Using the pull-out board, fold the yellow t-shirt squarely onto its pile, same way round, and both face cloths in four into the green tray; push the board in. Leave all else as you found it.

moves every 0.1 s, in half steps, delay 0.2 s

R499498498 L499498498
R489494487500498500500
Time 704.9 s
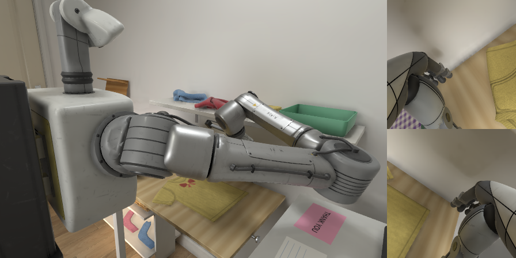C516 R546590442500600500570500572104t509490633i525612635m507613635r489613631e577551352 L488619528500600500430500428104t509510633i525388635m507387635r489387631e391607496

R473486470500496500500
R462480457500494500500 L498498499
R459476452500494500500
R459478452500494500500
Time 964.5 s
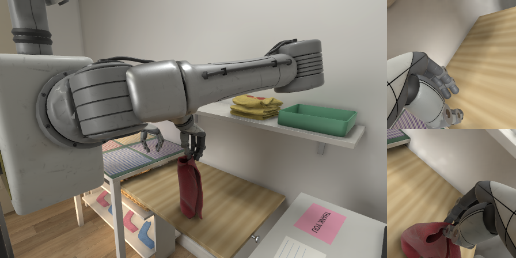C516 R501582437498600498559503581000t518549632i523565635m506561635r489558631e556501373 L456599494508599508404510473026t515471634i525428636m507428635r488427632e344576484

R526536525505502497500t504533481 L511514472499492502500
R528540526505502497500t504532481 L512516470499492502500
R528542528505502495500t504532481 L512516470500492500500
R528544528505502495500t504532481 L511516472498492499500
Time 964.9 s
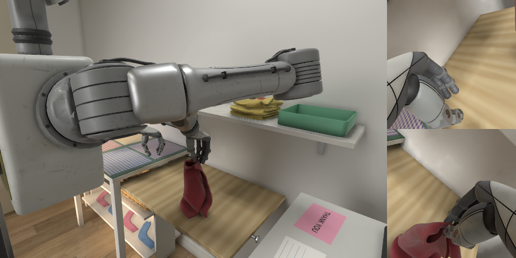C516 R507589443501600501560499580000t518549632i523565635m506561635r489558631e557506374 L458602490507600507406509468026t515471634i525428636m507428635r488427632e347581481

R528544528505502495500t504532481 L511516472498492501500
R530544526505502495500t504532481 L511516472498492501500
R530544528505502495500t504532481 L511516472499494502500
R530544528505502495500t504532481 L511516472499494502500
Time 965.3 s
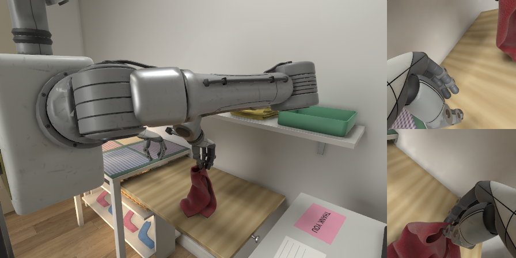C516 R513598449504600504561495579000t518549632i523565635m506561635r489558631e556512375 L461605484506600506408508463026t515471634i525428636m507428635r488427632e351587477

R528544528505502495500t504532481 L511516472500492500500
R530546528505502495500t504532481 L511516472498492499500
R531544531507502496500t504532481 L511516472498492501500
R531544531t504532481 L511516472498492501500
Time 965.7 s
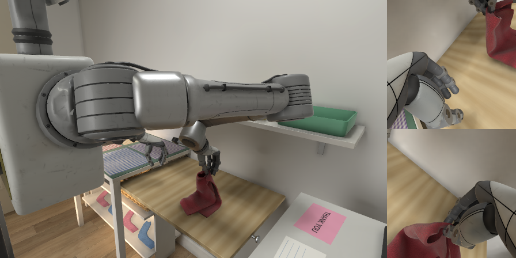C516 R519608456507600506561491578000t518549632i523565635m506561635r489558631e555519377 L463609479505600506410507458026t515471634i525428636m507428635r488427632e356592473

R531544531505502497500t504532481 L511516472498492499500
R533544531505502495500t504532481 L509516471500492500500
R531542531508502494500t504532481 L509516471499492502500
R531542531507502496500t504532481 L511516472498492501500
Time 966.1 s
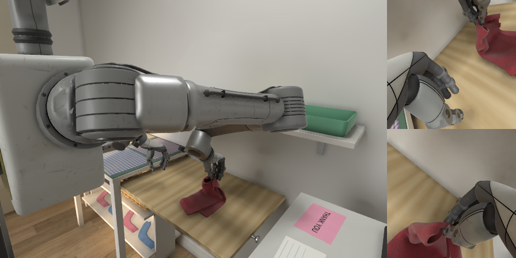C516 R526617463509599509562487577000t518549632i523565635m506561635r489558631e554526379 L466613474504600504412506453026t515471634i525428636m507428635r488427632e360597468

R531544531505502495500t504532481 L513516474498492501500
R533544533505502495500t504532481 L511516472498492501500
R529544530505502495500t504532481 L511514474500494500500
R522528520505502497500t504532481 L507510481500496500500
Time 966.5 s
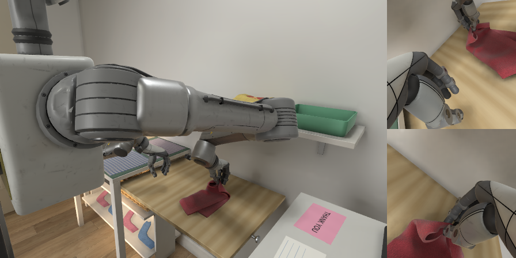C516 R533627470513598513563482576000t518549632i524565635m506561635r489558631e551533382 L468616468503600503415504447026t515471634i525428636m507428635r488427632e364601463

Rt504532481
R500498500t504532481
Rt504532481 L499498498
Rt504532481
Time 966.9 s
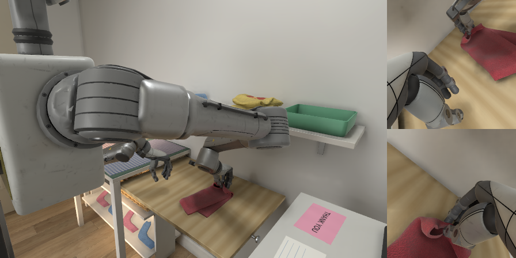C516 R538633474514598515563479575000t518549632i524565635m506561635r489558631e549539384 L470619465503600503417504444026t515471634i525428636m507428635r488427632e367604459

Rt504532481
R500498500t504532481
Rt504532481
R498496499t504532481
Rt504532481
Rt504532481
Rt504532481
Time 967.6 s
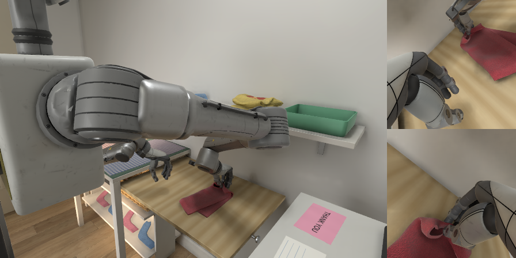C516 R538633475515598515563479575000t518549632i524565635m506561635r489558631e549539384 L470619465503600503417504445026t515471634i525428636m507428635r488427632e367604459

Rt503530483i498480492m500489495r500501500 L501498498500506500500
Rt501515492i499488496m500496497r500506500 L503500495500518500500
R500498500t498492500i501500499m500506499r500510500 L506500493502530501500
Rt497481502i501506500m500510500r500512500 L506502491502536501500
Rt497480502i501507501m501510501r500509500 L506502493500536500500
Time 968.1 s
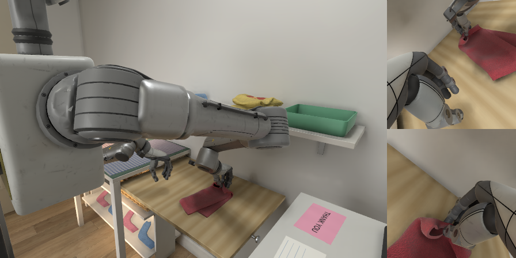C516 R538633475515598515563479575000t518549632i523565635m506562635r489560631e549539384 L470619464503600503414504449026t515471634i525428636m507428635r488427632e366603461

Rm501506501 L506502491500536500500
Rt499496500m500501500 L506500491500538500500
R501498498 L506500491499538502500
Rt500501500 L508500492499536502500
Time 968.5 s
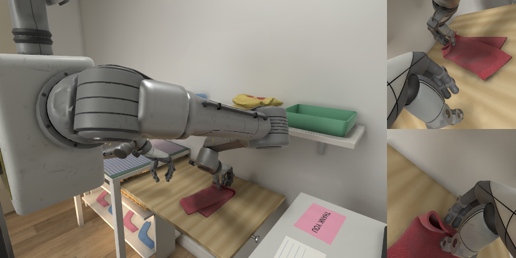C516 R538633475515598515563479575027t515529634i525572636m507573635r489572631e549539384 L472620463503600503404504473026t515471634i525428636m507428635r488427632e363598469

R501494496 L508502492500536500500
R502490492 L506502491500536500500
R503486488502500499500 L506500491502536501500
R504484485 L508500492502536501500
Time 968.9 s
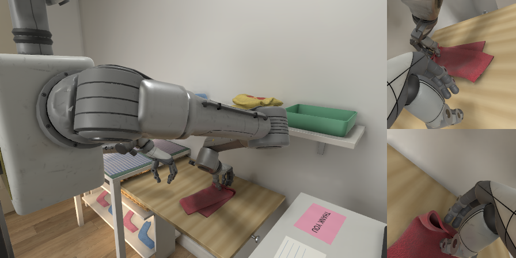C516 R538633475515598515563479575027t515529634i525572636m506572635r489573631e549538384 L473620462502600503400502499026t515471634i525428636m507428635r488427632e363591477

R503480480502500499500 L510500492500536500500
R504478476 L511502488500536500500
R505478472501500498500 L512502485499534502500
R504480468 L517502484499534502500
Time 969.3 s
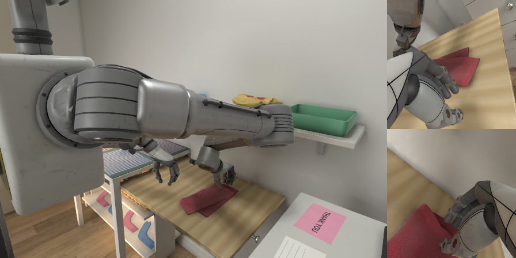C516 R539630472516597516563477574027t515529634i525572636m506572635r489573631e551536382 L475621460503600503403502525026t515471634i525428636m507428635r488427632e365584485

R506482460 L519502482498534501500
R504484452498498501500 L519502482498532501500
R504486445497498503500 L520504480499532502500
R504486443495498505500 L522504481500532500500
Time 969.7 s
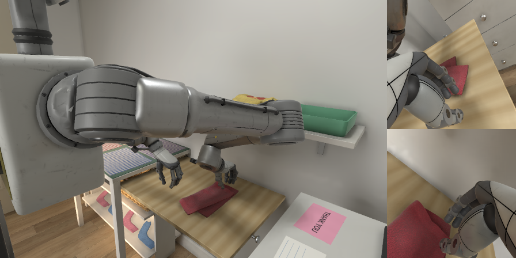C516 R540626466516597517563477574027t515529634i525572636m506572635r489573631e554533377 L478622457503600503413501549026t515471634i525428636m507428635r488427632e372578491

R505486441495498505500 L522502481500534500500
R505486441495498505500 L521502483499534502500
R503488441495498503500 L520502480499534502500
R505488441495498503500e513474464 L520502480499532502500
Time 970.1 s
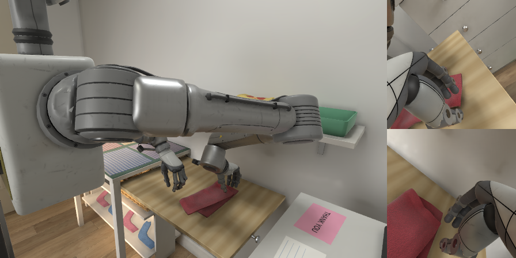C516 R541623455514598514562480576027t515529634i525572636m506572635r489573631e559528368 L483623454502600502426500568026t515471634i525428636m507428635r488427632e381573495

R502488445495498505500 L520502480499532502500
R501490449495498505500 L519504482499532502500
R500498452495498505500 L519504482500534500500
R498502458495496505500 L519504482500532500500
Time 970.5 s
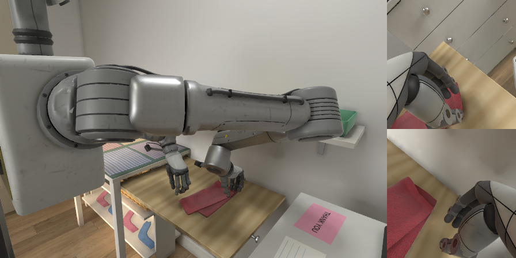C516 R542621443511599512561484577027t515529634i525572636m506572635r489573631e562523359 L487624450501600501445500583026t515471634i525428636m507428635r488427632e392570498

R495504462492496506500 L520504480499532502500
R495504464492496506500 L521506483499532502500
R495506464495496505500 L521508483500530500500
R494506466495496505500 L519510482500528500500
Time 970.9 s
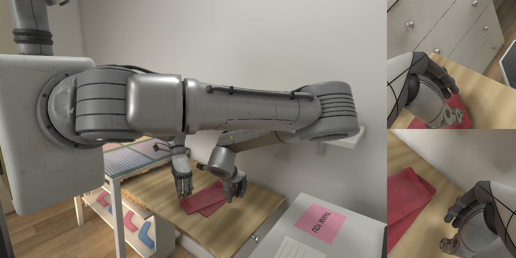C516 R541621434507599508560490579027t515529634i525572636m506572635r489573631e563521352 L491625446501600501466500594026t515471634i525428636m507428635r488427632e403567497

R494506466495496505500 L519512482500528500500
R494504466495496505500 L519514484500528500500
R495506464492496506500 L521514483500528500500
R495504470 L519516482500526500500
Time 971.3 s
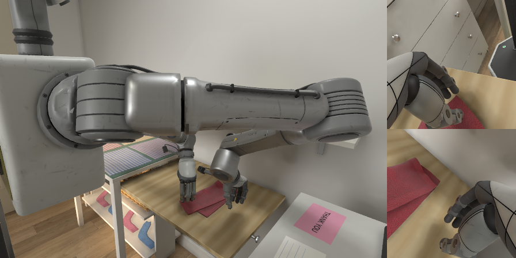C516 R541622426503600504558495581027t515529634i525572636m506572635r489573631e564519348 L496628443500600500487500599026t515471634i525428636m507428635r488427632e413567494

R496500483 L516516486502524501500
L513518489502520501500
R498498499 L508520492500512500500
L503520495500508500500
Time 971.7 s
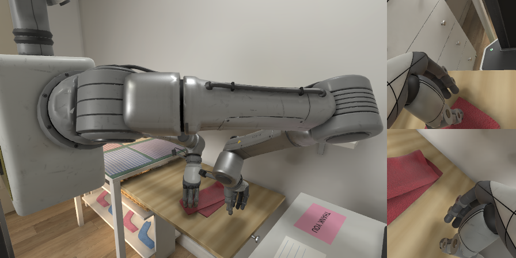C516 R540624420500600501557499582027t515529634i525572636m506572635r489573631e565518344 L500631439500600500506500600026t515471634i525428636m507428635r488427632e423567490

hold
hold
hold
hold
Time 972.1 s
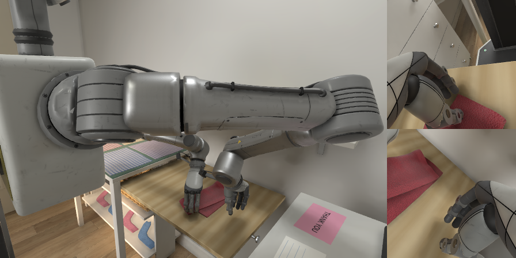C516 R540624420500600501557499582027t515529634i525572636m506572635r489573631e565518344 L502635438500600500513500599026t515471634i525428636m507428635r488427632e427568487

hold
L498498501
hold
L498498501
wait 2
L496506499
L496514499
L496516499
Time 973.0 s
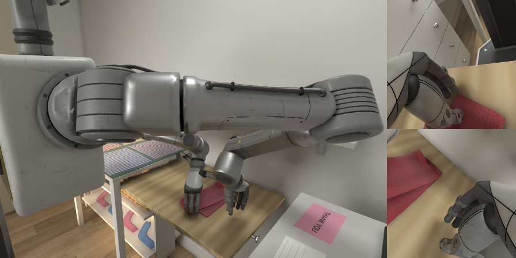C516 R540624420500600501557499582027t515529634i525572636m506572635r489573631e565518344 L502635438500600501513499599026t515471634i525428636m507428635r488427632e427568487

L496514499
L496510501
hold
hold
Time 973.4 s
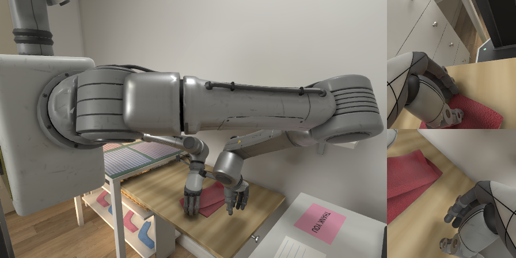C516 R540624420500600501557499582027t515529634i525572636m506572635r489573631e565518344 L501638438500600501513499599026t515471634i525428636m507428635r488427632e427569486

L496508499
L496510499t500499500i500502500m500501500r500503500
L496510499t501496500i500505500m500504500r500506500
Li500505500m500504500r500506500
Lt500501500i500506500m500504500r500506500
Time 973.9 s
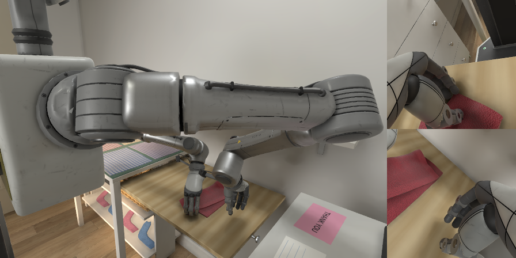C516 R540624420501600501557499582027t515529634i525572636m506572635r489573631e565518344 L502638438500600501513499599025t515471634i525429636m507428635r488429632e427569486

L496510499t500501500i500506500m500504500r500506500
Li500506500m500504500r500506500
Li500506499m500505500r500506499
Li500506499m500505500r500506499
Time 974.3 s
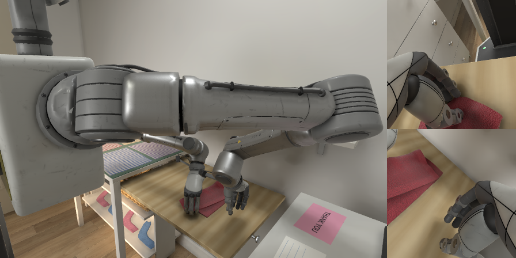C516 R540624420500600501557499582027t515529634i525572636m506572635r489573631e565518344 L502638438500600502513498599019t515470634i525437636m507434635r488437632e427569486

Li500505500m500505500r500506500
Li500504500m500505500
Li500505500m500505500r500505500
Li500505499m500505500
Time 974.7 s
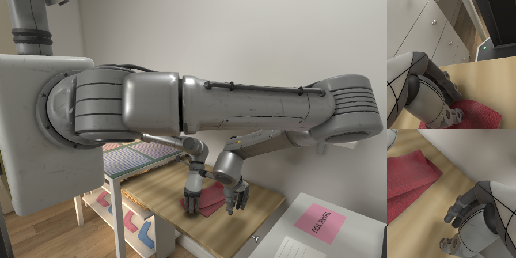C516 R540624420501600501557499582027t515529634i525572636m506572635r489573631e565518344 L502638438500600502513498599012t515470634i525444636m507440635r488445632e427569486

Lm500505500
Lm500505500
Lt501484497i498506498m500503498
Lt503469490i495514494m499507495
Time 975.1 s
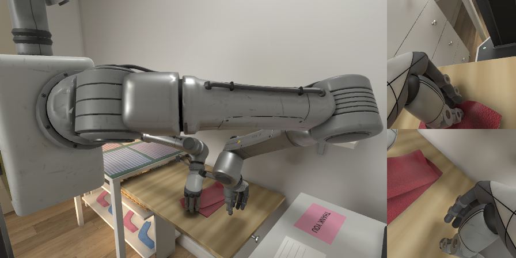C516 R540624420501600501557499582027t515529634i525572636m506572635r489573631e565518344 L502638438500600502513498599006t515470634i525449635m507446636r488448631e427569486

Lt505458482i494519490m499510494
Lt505460482m499511495
Lt505461482
Lt505462482i494520489m498511495
